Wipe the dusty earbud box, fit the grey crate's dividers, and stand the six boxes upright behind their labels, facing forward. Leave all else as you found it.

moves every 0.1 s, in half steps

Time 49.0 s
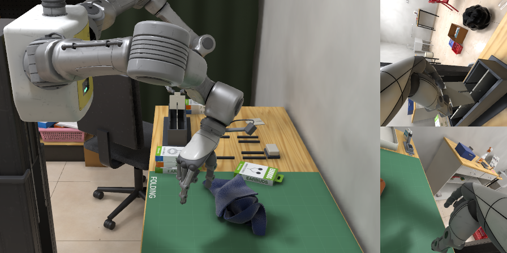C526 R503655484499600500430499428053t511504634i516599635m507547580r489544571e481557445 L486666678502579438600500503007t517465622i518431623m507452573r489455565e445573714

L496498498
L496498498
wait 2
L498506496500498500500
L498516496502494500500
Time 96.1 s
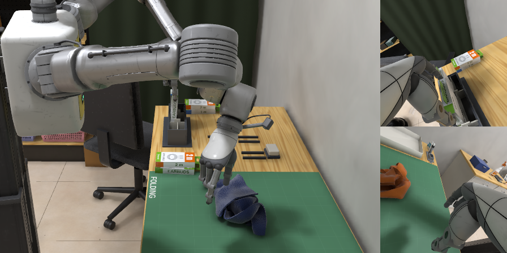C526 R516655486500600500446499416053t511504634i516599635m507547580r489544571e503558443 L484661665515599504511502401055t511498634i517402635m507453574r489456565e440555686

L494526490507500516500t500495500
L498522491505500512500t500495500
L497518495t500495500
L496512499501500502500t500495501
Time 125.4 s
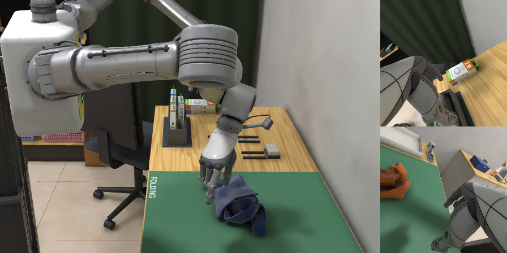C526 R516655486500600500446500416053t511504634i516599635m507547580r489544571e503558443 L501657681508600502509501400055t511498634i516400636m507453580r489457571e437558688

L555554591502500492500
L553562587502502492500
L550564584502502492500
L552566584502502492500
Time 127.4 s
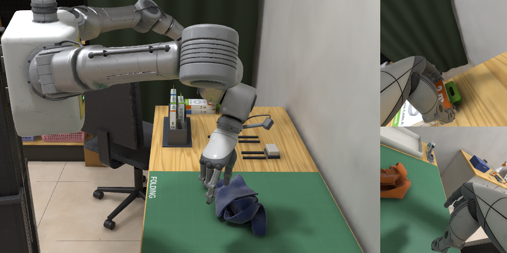C526 R516655487499600500446499416053t511504634i516599635m507547580r489544571e503558443 L526694721517598502507501400044t512490634i516407635m507453580r489457571e451589684

Lt500496500i500504500m500500499r500500499
Lt500494500i500505500m500500497r500500497
Lt500494500m500500496
L499496498t500495500i501506501r500500497
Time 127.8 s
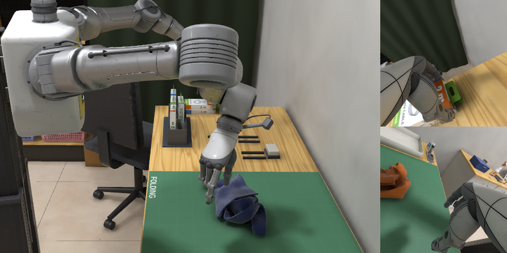C526 R516655486500600500446499416053t511504634i516599635m507547580r489544571e503558443 L526694721517598503507501400043t512489634i516407635m507453577r489457569e451589684

L497488497t500495500m500500497r500500497
L494476499t500496500i500505500m500500497r500500497
L490458500t500496500r500499498
L484440496t500496500i500504500e486456509
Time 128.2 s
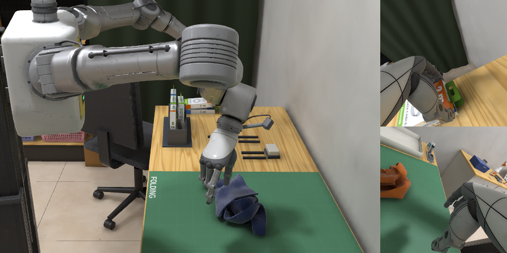C526 R516655487499600500446499416053t511504634i516599635m507547580r489544571e503558443 L525689721517598503507501400043t512490634i516408635m507453574r489456566e449586685

L476424496t500496500
L468420497t500496500
L461424499t500496500
L455432500t500496500
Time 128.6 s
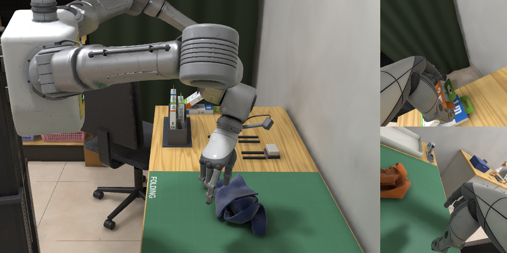C526 R516655486499600500446499416053t511504634i516599635m507547580r489544571e503557443 L519673721518598503507502400043t512490634i516407636m507453573r489456565e441573690

L455446498
L460456497
L469464491
L482466481
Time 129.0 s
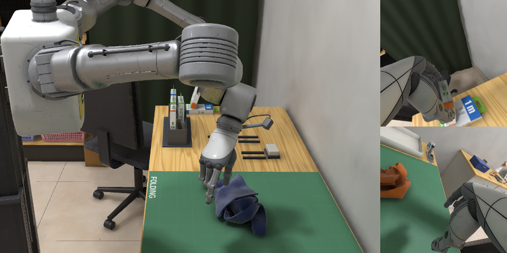C526 R516655487500600500446499416053t511504634i516599635m507547580r489544571e503557443 L511664720518598503507502400043t512490634i516407636m507453573r489456565e431565693

L500464465
L515462446500500502500
L528464424499500504500
L534468409501500504500e552484473
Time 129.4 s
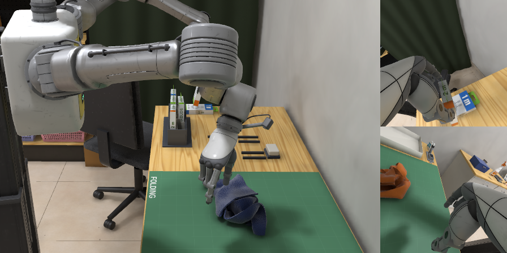C526 R516655487500600500446499416053t511504634i516599635m507547580r489544571e503557443 L513656709517599502507501400043t512490634i516407636m507453573r489456565e433561691

L534474399501500504500e561486467
L529476394499500504500e562488465
L523480392499498504500
L516482391499498504500
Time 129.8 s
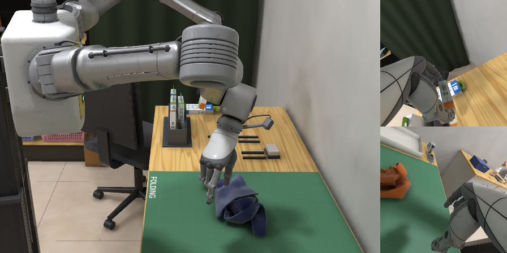C526 R517655486499600500446499416053t511504634i516599635m507547580r489544571e503557443 L520652688514599503508502400043t512490634i516407636m507453573r489456565e444558685

L508484389499500504500
L502484389499500504500
L493484391499500506500
L486486396
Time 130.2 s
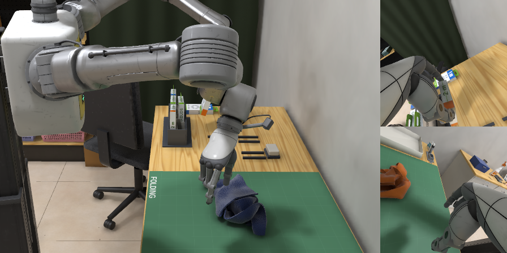C526 R516655486499600500446499416053t511504634i516599635m507547580r489544571e503557443 L521648664511599503508502400043t512490634i516407636m507453573r489456565e454556677

L473488407499500504500
L461490423
L446494448e510488486
L433496470500500502500
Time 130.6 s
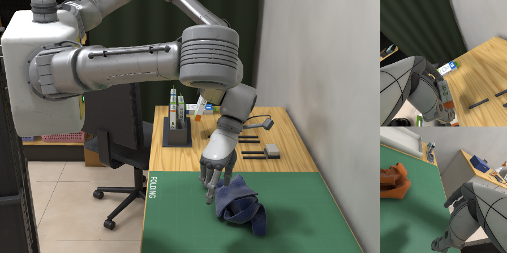C526 R517655486499600500446499416053t511504634i516599635m507547580r489544571e503558443 L513647647510599503508502400043t512490634i516407636m507453573r489456565e459554673

L431498486
L437500495
L454500502
L471500501
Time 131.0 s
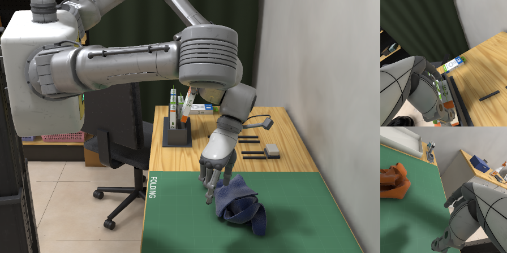C526 R516655486500600500446499416053t511504634i516599635m507547580r489544571e503558443 L501646645510599503508502400043t512490634i516407636m507453573r489456565e455552675

L485500501
hold
L498498500500498502500
hold
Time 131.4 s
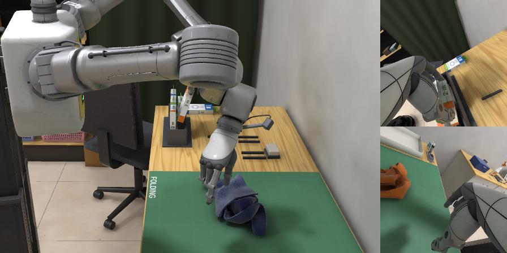C526 R516655486499600500446499416053t511504634i516599635m507547580r489544571e503558443 L499647645509600503509502400043t512490634i516407636m507453573r489456565e454552676

hold
L498504500
L498512500
L498520500498502500500
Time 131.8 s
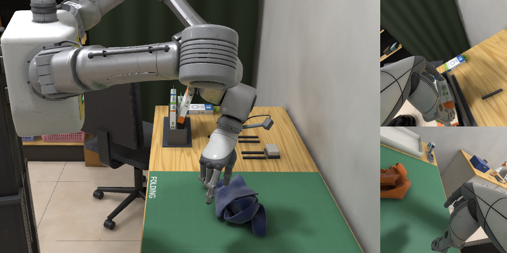C526 R516655486500600500446499416053t511504634i516599635m507547580r489544571e503558443 L499648645508600503509502400043t512490634i516407636m507453573r489456565e455553676

L499524498
L500522498
L504520499
L508516500
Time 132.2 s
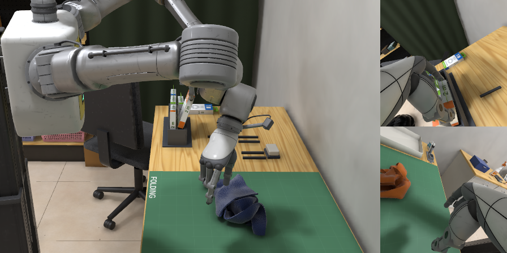C526 R516655486500600500446499416053t511504634i516599635m507547580r489544571e503558443 L500653645508600502508501400043t512490634i516407636m507453573r489456565e457556675

L510512500
L508512500
L504514501
L500514500
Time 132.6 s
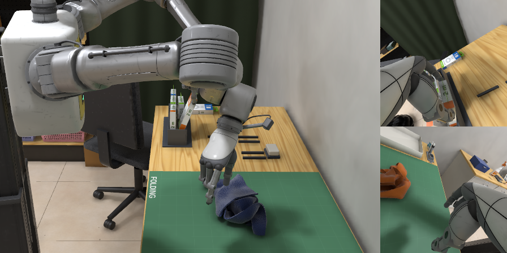C526 R516655486500600500446499416053t511504634i516599635m507547580r489544571e503558443 L502656645508600502508501400043t512490634i516407636m507453573r489456565e458558674

L498510500
hold
hold
hold
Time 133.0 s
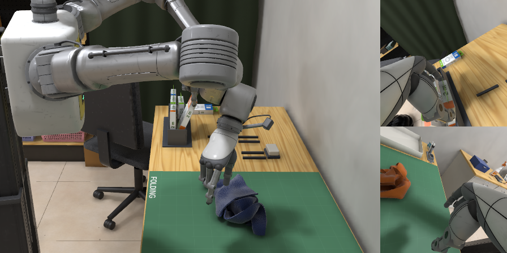C526 R516655486500600500446499416053t511504634i516599635m507547580r489544571e503558443 L502658645509600502508501400043t512490634i516407636m507453573r489456565e459559674

L490498500
L480498499
L469498499
L464500498
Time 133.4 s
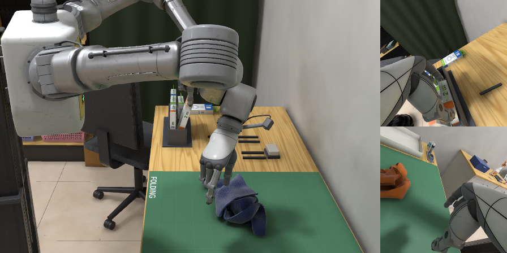C526 R516655486499600500446499416053t511504634i516599635m507547580r489544571e503558443 L498658645509600502508501400043t512490634i516407636m507453573r489456565e458559675

L464508498500500502500
L467516498501498502500
L474524496503498505500
L481528492507500506500
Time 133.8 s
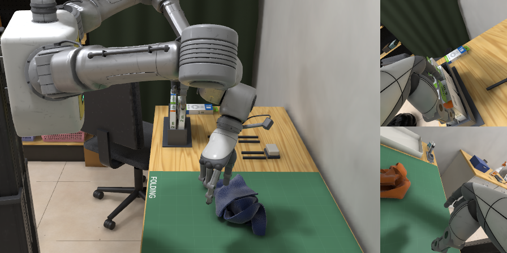C526 R516655486500600500446499416053t511504634i516599635m507547580r489544571e503558443 L492662644506600504509503400043t512490634i516407636m507453573r489456565e458561676

L490528491507500504500e532518477
L494524492508500502500
L495518495
L496514499
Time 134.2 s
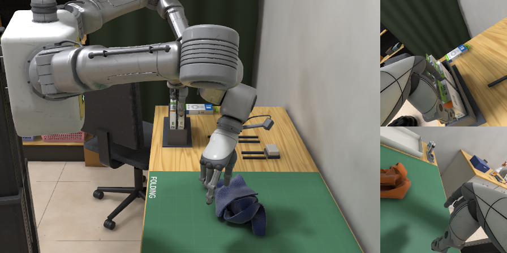C526 R517655486499600500446499416053t511504634i516599635m507547580r489544571e503557443 L491667643505600508508508401043t512490634i516407636m507453573r489456565e463565672

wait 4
Lt500498500i500502500
Lt500501500i500501500
L498498500i500499500
hold
Lt500501500i500499500
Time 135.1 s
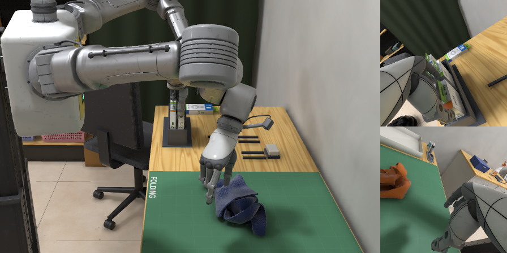C526 R516655486499600500446499416053t511504634i516599635m507547580r489544571e503557443 L491668643505600508508507401046t512491634i516406636m507453573r489456565e464566672

Li500499500
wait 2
L498480500t499503500i500496500
L499460504t499505500i500494500m500500503r500500502
L506442520t499506500m500500505r500501504
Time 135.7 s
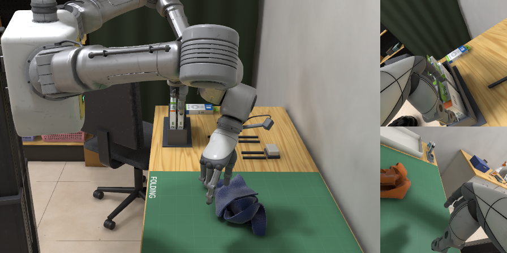C526 R517655486499600500446499416053t511504634i516599635m507547580r489544571e503557443 L491664643505600508508507401050t511494634i516402636m507453574r489456566e462563673

L515438543499500498500m500500505r500501505
L528454572499498496500m500500503
L541480596499498496500m500500502r500500502
L546510610499498496500
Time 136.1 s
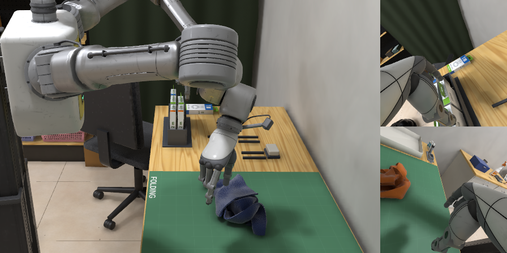C526 R516655486500600500446500416053t511504634i516599635m507547580r489544571e503557443 L497654657507600507509506401055t511498634i516400636m507453579r489457571e451556680

L548534612499500494500
L546552610499500494500
L545558607499498494500e495536513
L543562605499498494500e504542507
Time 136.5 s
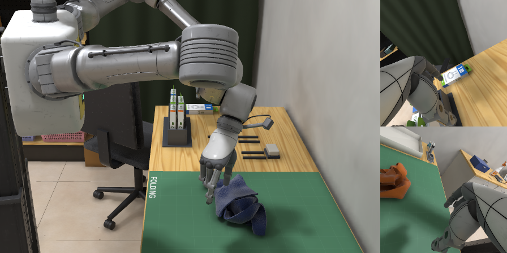C526 R516655486500600500446499416053t511504634i516599635m507547580r489544571e503558443 L508664681510599505511504401055t511498634i516400636m507453580r489457571e446562685

L544564603500500492500e509552506
L544564603500500492500e514558503
L542564602500500492500e521560497
L542568600499498494500
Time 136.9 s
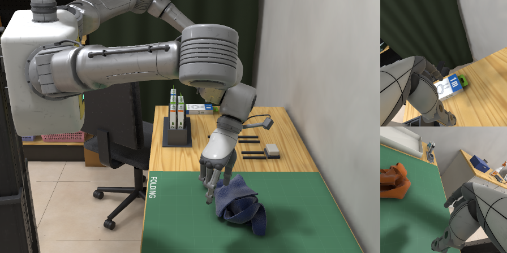C526 R516655486500600500446500416053t511504634i516599635m507547580r489544571e503557443 L518678703514599504511503401055t511498634i516400636m507453580r489457571e448573686

L541568596499498494500
L533558578499500494500
L522542553499500494500
L510520527
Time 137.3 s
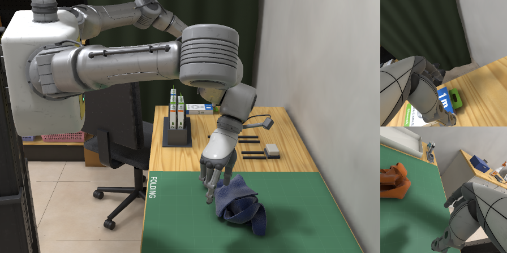C526 R517655487500600500446499416053t511504634i516599635m507547580r489544571e503557443 L525690721516599503512501401055t511498634i516400636m507453580r489457571e452587684

L501506506
hold
hold
hold
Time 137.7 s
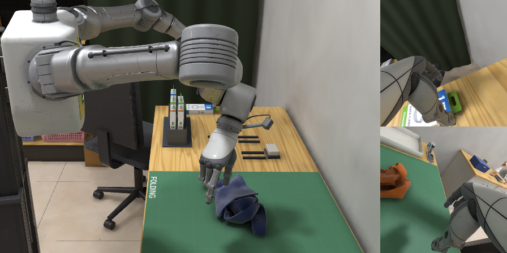C526 R516655486500600500446499416053t511504634i516599635m507547580r489544571e503557443 L525691722517598503512501401055t511498634i516400636m507453580r489457571e452588684

hold
L499500496
hold
L499498496
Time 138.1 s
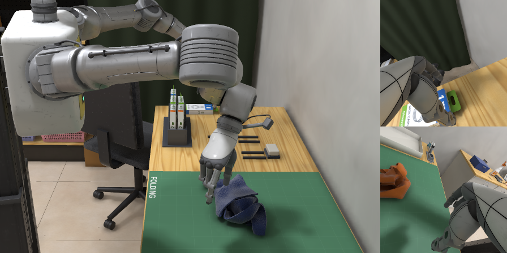C526 R516655487499600500446499416053t511504634i516599635m507547580r489544571e503558443 L526692722517598503512501401055t511498634i516400636m507453580r489457571e452588683

hold
hold
hold
L489502493500502500500
L480504489500504500500
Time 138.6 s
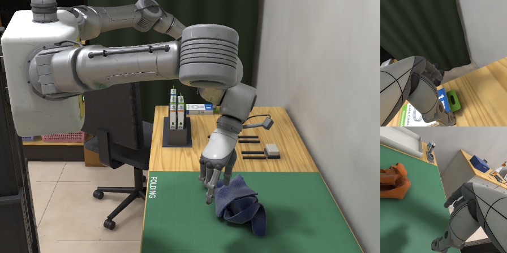C526 R516655486499600500446499416053t511504634i516599635m507547580r489544571e503558443 L525692721517598503512501401055t511498634i516400636m507453580r489457571e452588684

L483502492
hold
hold
hold
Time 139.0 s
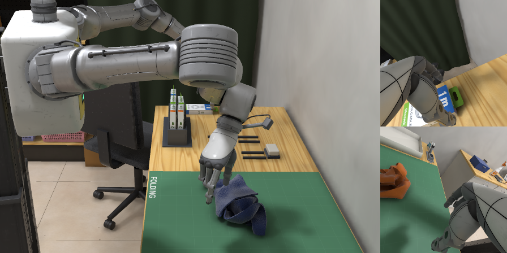C526 R516655486500600500446499416053t511504634i516599635m507547580r489544571e503558443 L523693720517598503511501401055t511498634i516400636m507453580r489457571e451587684

hold
hold
L498496501
hold
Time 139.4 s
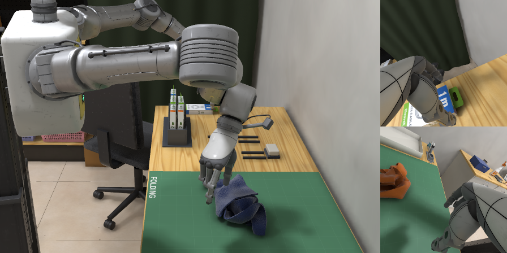C526 R516655486500600500446499416053t511504634i516599635m507547580r489544571e503558443 L523693721517598503511501401055t511498634i516400636m507453580r489457571e451587684

hold
hold
L499506498t500498500i500502500
L497518497t501497500i500504500
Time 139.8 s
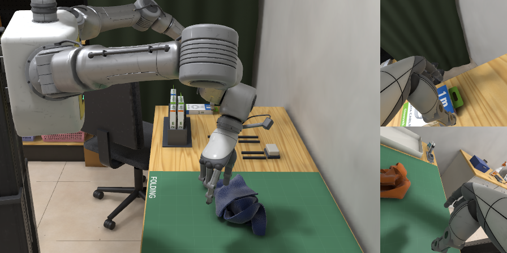C526 R516655486500600500446499416053t511504634i516599635m507547580r489544571e503558443 L524694720517598503511501401054t511497634i516401636m507453580r489457571e451588684

L497528497
L498528500t501497500i500504500
L499516498t501497500i500504500
L499504498t501497500i500504500
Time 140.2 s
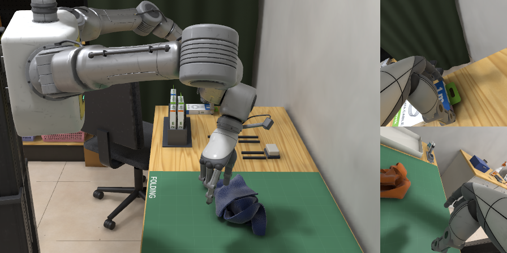C526 R516655487499600500446499416053t511504634i516599635m507547580r489544571e503558443 L523699720517599503511501401047t511493634i516406636m507453580r489457571e452592683

Lt501497500i500504500
Lt501496500i500504500
Lt500501500i500499500
Lt500497500i500503500m500500499
L497496497t500495500i500505500m500500497r500500497
L496488499t500495500m500500496
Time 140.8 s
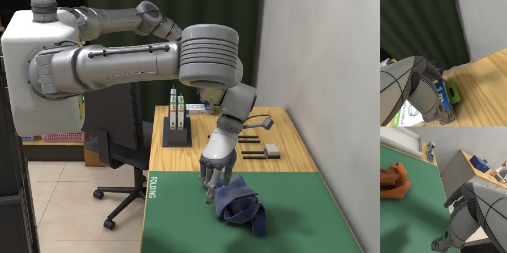C526 R516655486499600500446499416053t511504634i516599635m507547580r489544571e503558443 L523699720517598503511501401044t512492634i516409636m507453578r489457569e452592683

L494476499t500496500r500500497
L490456498t500496500m500500497r500500497
L484438496t500496500m500500497r500499497
L476426498t500496500
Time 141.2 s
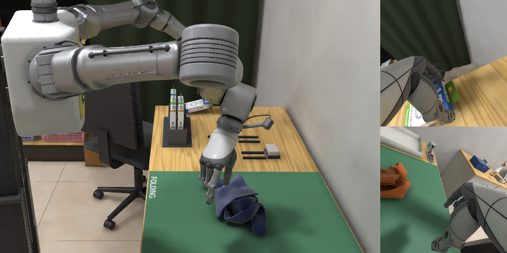C526 R516655487499600500446499416053t511504634i516599635m507547580r489544571e503557443 L521689720518598503511501401044t512492634i516409636m507453574r489456565e449585686

L468420497t500496500
L460424497t500496500
L455432498t500496500
L455446498
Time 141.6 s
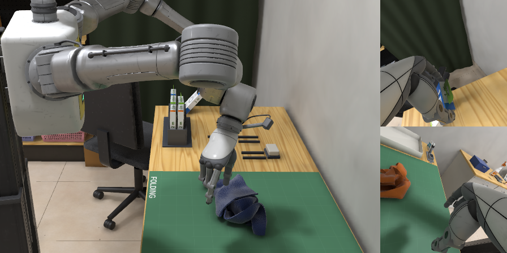C526 R516655486499600500446499416053t511504634i516599635m507547580r489544571e503558443 L513674720518598503511501401044t512491634i516409636m507453573r489456565e439573691

L460456497
L471462491
L487464485e492474498
L510460474500500502500e512478491
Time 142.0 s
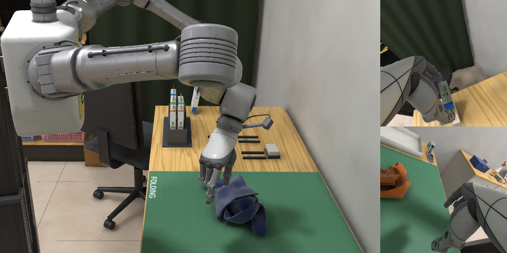C526 R516655487500600500446499416053t511504634i516599635m507547580r489544571e503558443 L508666718518598503511501401044t512491634i516409636m507453573r489456565e432566693

L530454460501502504500
L544448443501502504500
L545444431501500506500
L531446419499500506500
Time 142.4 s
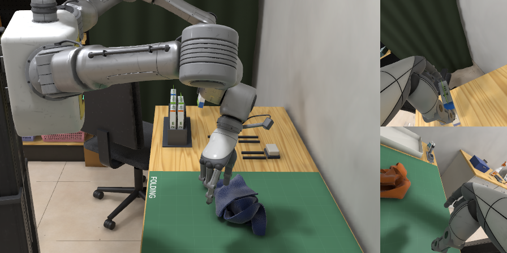C526 R517655487499600500446499416053t511504634i516599635m507547580r489544571e503558443 L517655706514599503510502401044t512491634i516409636m507453573r489456565e438562689

L514450415499502506500
L487456423501502506500
L464464434
L445476454499500504500
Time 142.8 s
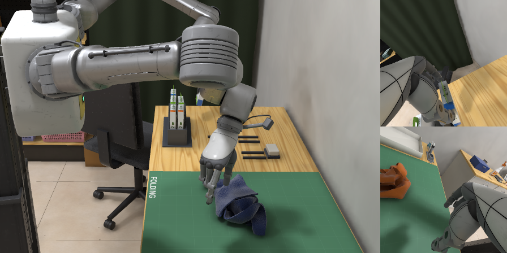C526 R516655486499600500446499416053t511504634i516599635m507547580r489544571e503558443 L514647690511599503509502400044t512492634i516409636m507453573r489456565e439556687

L433486472
L429496487t499496500
L435500495t499496500e460488513
L453500499t499496500
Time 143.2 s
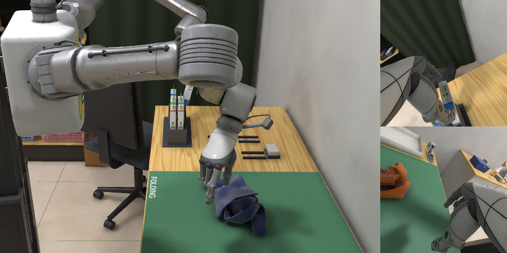C526 R516655487500600500446499416053t511504634i516599635m507547580r489544571e503558443 L500646687510599503509502400044t512492634i516409636m507453573r489456565e430553690

L472498497t499496500
L486498499t499496500
Lt499496500
Lt499496500
Lt499496500
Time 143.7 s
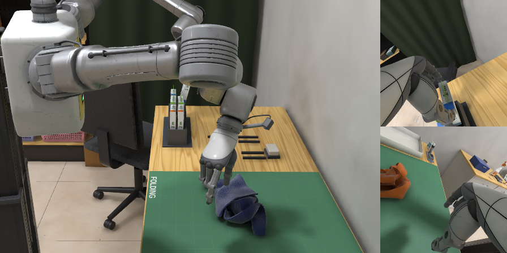C526 R516655486499600500446499416053t511504634i516599635m507547580r489544571e503558443 L498646687510599503509502400044t512492634i516409636m507453573r489456565e427552691

L497500497t499496500
L492504498t499496500
L490508498t499496500
L488514497500502500500t499496500
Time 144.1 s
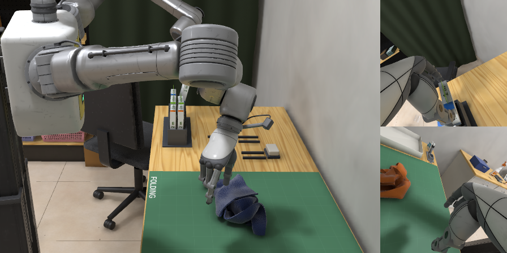C526 R516655486500600500446499416053t511504634i516599635m507547580r489544571e503558443 L497648687510599503509502400044t512492634i516409636m507453573r489456565e427553691

L488520497t499496500
L494520499t499496500
L502518499t499496500
L509514498t499496500
